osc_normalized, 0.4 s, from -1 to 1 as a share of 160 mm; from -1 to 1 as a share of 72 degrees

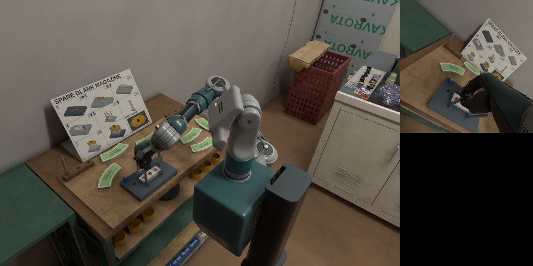R 428 8 141, 0 -1 -100, 100 -2 0, 0, tips 15 41 125, 24 56 125, 6 56 125, -10 42 58, -22 42 52. Base. Camera -206 537 936, 47 -64 -61, -78 -62 5

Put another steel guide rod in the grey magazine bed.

[-0.022, -0.001, -0.057, 0.000, 0.000, 0.000, 1.00, 0.000, 0.000, 0.000, 0.000, 0.000, 0.000, 0.000, 0.000, 0.000, 0.000, 0.000, 0.000, 0.000, 0.000, 0.000, 0.000, 0.000, 0.000]
